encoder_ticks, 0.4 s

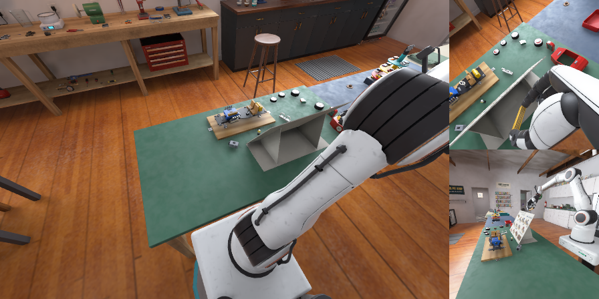R joints 84 19 84 6 98 -45, 284 -482 301, 32 67 -67, 53 -72 -46, 33, tips 22 29 177, 21 103 178, 9 64 89, -14 61 80, -31 59 72. Torso joints 524. Base. Camera 8 124 733, 56 -24 -79, -39 -92 0
3008,2268,3005,2117,3161,1534,33,22,29,177,21,103,178,9,64,89,-14,61,80,-31,59,72,524,0,0,2048

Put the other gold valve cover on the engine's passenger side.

2804,2201,2956,1874,3177,2000,17,23,48,174,23,86,175,9,63,89,-14,61,79,-30,59,72,524,0,0,2048
